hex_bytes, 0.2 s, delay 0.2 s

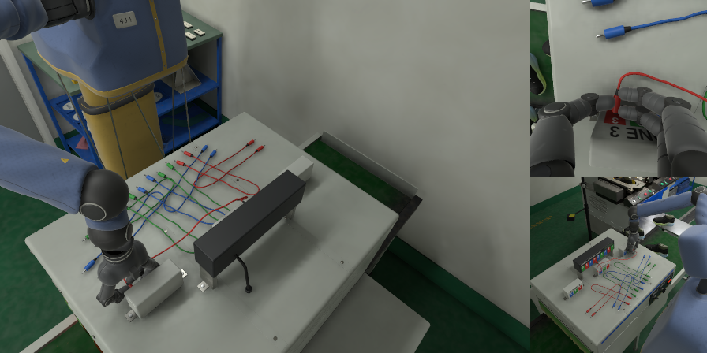R -251 864 383, -3 100 2, 62 1 78, 4, tips 0 -17 159, 15 9 162, -15 10 160. Base. Camera 887, 7 74 67, 100 -9 0

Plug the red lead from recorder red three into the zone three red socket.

8187FD8227FA7D3850E0B8008057F98008267F88008367FE800800800
